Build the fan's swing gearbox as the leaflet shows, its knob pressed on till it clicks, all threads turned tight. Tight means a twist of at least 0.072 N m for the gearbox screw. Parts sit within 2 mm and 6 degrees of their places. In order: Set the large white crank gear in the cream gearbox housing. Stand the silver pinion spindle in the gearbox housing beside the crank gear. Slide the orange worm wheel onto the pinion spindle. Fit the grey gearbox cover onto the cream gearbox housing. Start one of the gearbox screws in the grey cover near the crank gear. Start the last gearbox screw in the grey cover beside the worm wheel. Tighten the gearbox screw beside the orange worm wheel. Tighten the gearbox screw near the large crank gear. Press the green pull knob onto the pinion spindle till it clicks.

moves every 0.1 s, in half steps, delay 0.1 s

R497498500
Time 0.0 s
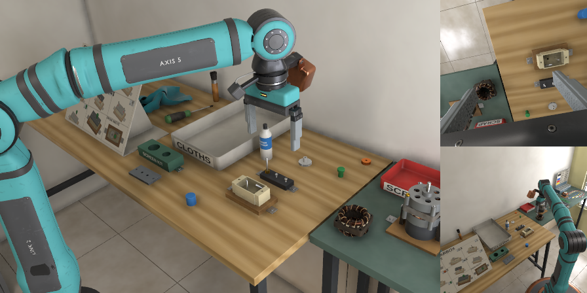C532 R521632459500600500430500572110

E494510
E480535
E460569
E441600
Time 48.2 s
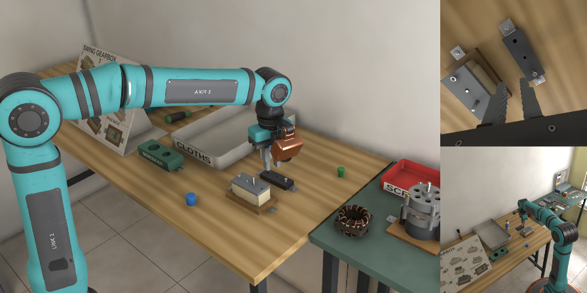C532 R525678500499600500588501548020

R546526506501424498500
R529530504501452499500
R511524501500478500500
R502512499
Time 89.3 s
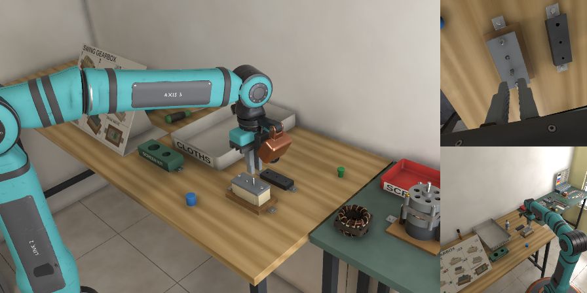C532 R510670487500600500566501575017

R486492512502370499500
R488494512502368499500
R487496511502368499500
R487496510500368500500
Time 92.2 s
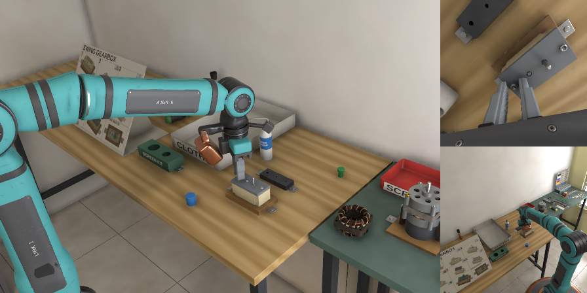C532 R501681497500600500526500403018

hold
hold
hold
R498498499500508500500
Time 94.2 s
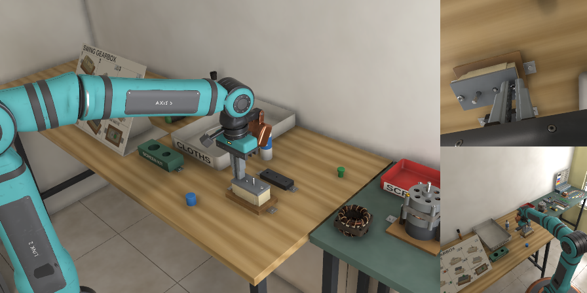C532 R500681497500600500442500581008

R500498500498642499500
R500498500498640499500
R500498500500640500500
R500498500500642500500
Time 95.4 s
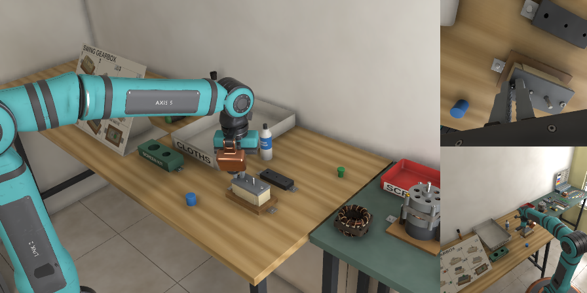C532 R500681497500600500596500471008

R499496498500596500506
hold
hold
hold
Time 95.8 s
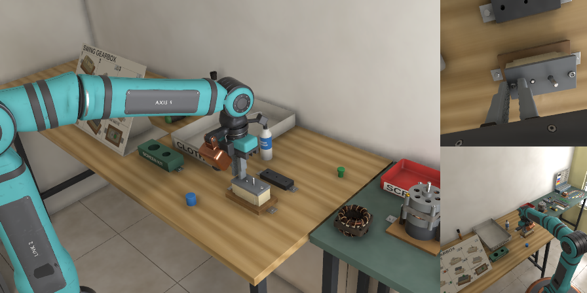C532 R501681497500600500569500427014

R497498500500500500500
hold
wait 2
R499498499500454500500
R499498499500408500500
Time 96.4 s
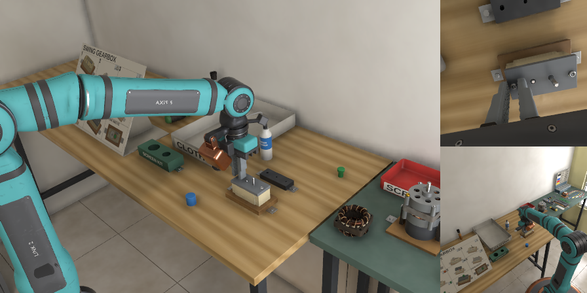C532 R500681497500600500568500427014

R499500499500372500500
R497500500500362500500
R497498499500358500500
R498498500500358500500
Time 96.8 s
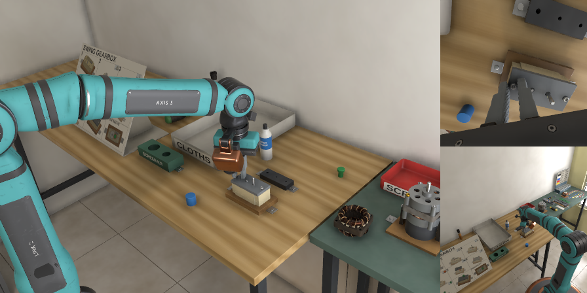C532 R500681497500600500598500479014

R498498500500358500500
R498498500500358500500
R498498499501358498500
R498496499501358498500
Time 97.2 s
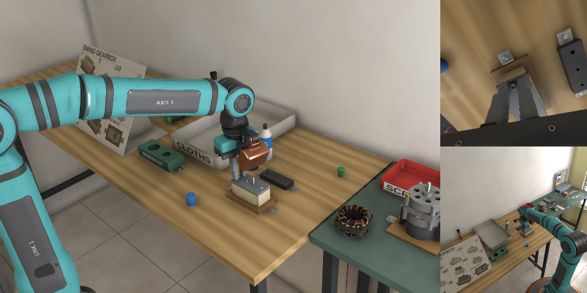C532 R500681497499600499575501566014

R499498499501360499500
R497498499500360500500
R497498499500360500500
R498498500500358500500
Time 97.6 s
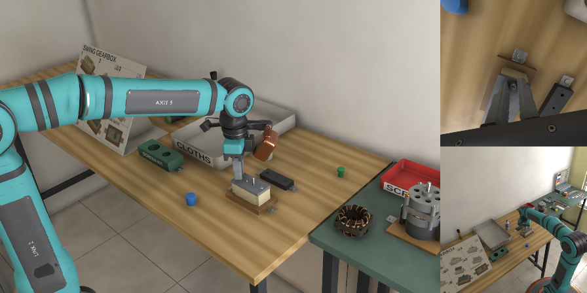C532 R500681497500600500512500599014

R498498500500358500500
R498498499502358501500
R498498499502358501500
R498496499502358501500
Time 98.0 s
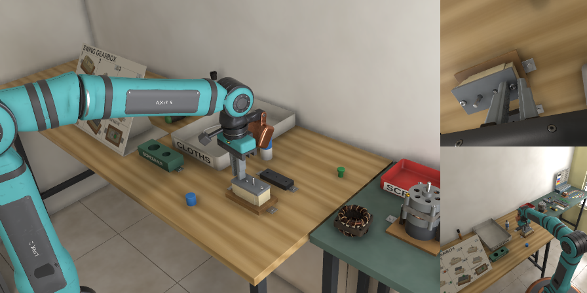C532 R500681497500600500427500569014

R499498498500360500500
R499498498500360500500
R500498498500360500500
R498498500500358500500
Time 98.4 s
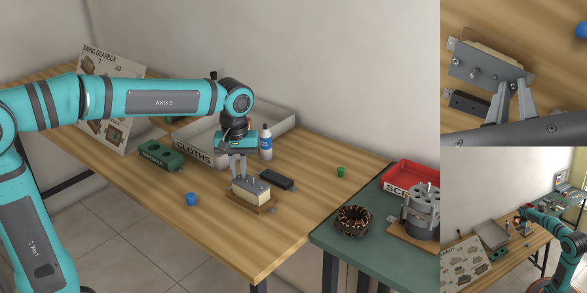C532 R500681497500600500400500493014

R498498500500358500500
R498498499500358500500
R498498499500358500500
R499498499500360500500
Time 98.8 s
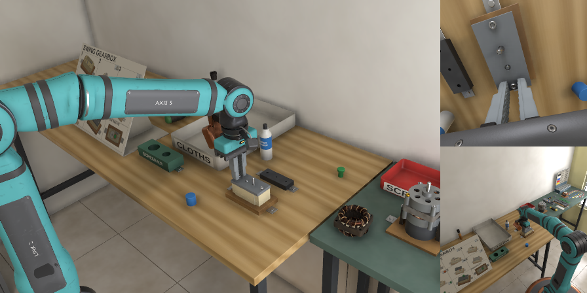C532 R500681497500600500430500429014

R498498501500360500500
R498496501500366500500
R498496500500404500500
R498498498500448500500
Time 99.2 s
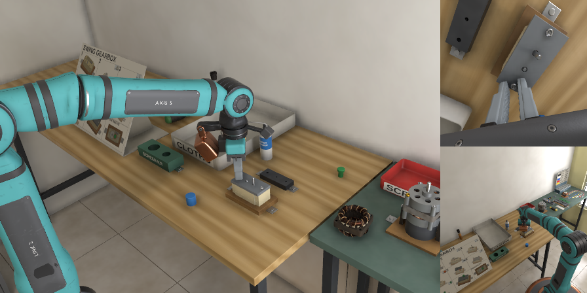C532 R500681497500600500504500400014

hold
R498498499500498500486
hold
hold
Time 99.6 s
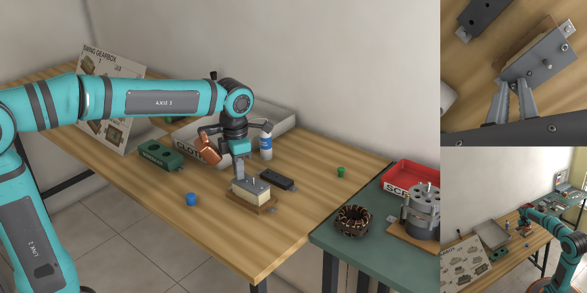C532 R500681497500600500527500404014

R498498499500500500500
R498498499500508500500
R498498499500546500500
R498498499500590500500
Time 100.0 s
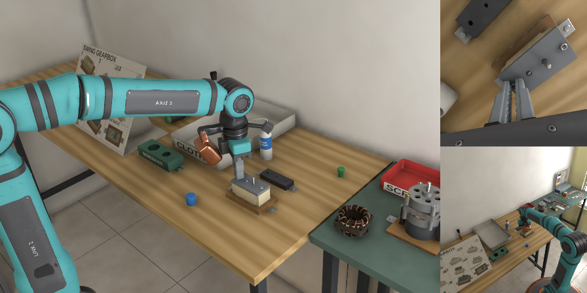C532 R500681497500600500524500403008

R498498500500624500500
R498498500500638500500
R498498500500640500500
R498498501500642500500
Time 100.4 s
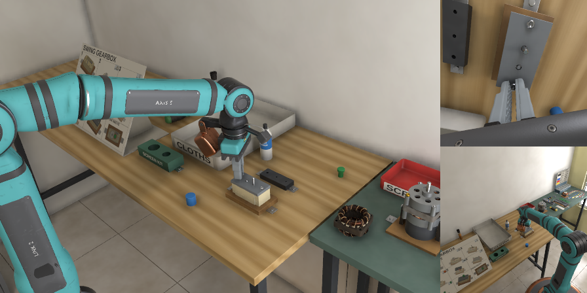C532 R500681497500600500456500410008

R498498501500640500500
R499498499500642500500
R498498499501642498500
R498498499501642498500
